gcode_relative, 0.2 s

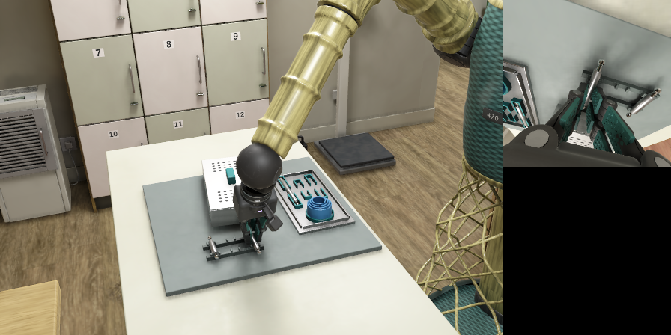R 825 -117 47, -12 -39 -91, 96 -27 -1, 11. Base. Camera 1325 762 763, -44 -76 -48, -85 52 -4

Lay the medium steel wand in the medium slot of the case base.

G91 G1 X-1.7 Y0.2 Z19.7 A0.0 B0.0 C0.0 S8.7
